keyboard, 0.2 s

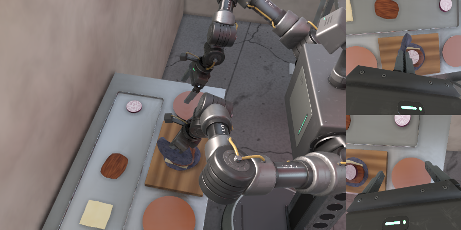R 54 1011 985, -46 89 -3, -8 -1 100, 110. L 7 979 695, -41 88 24, 50 0 87, 3. Camera 1136, 0 76 64, 100 0 0

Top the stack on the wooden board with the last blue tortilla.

L> d11 f13 w18 z2
